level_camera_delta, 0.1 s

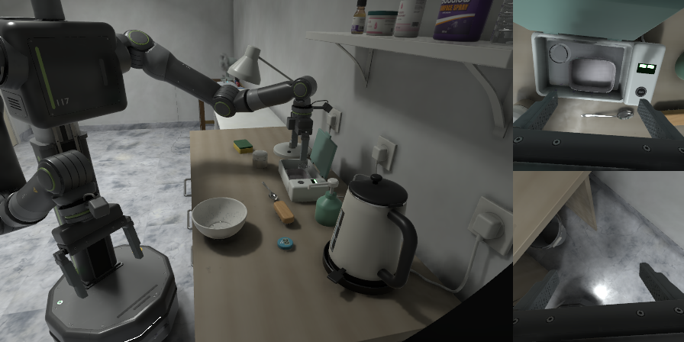R -276 441 430, 28 94 -19, -54 0 -84, 110. L 152 386 933, 0 100 0, 12 0 -99, 110. Camera 528, 1 45 89, 100 -2 0

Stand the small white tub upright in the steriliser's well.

R500500500500500500500 L498489495500500500501
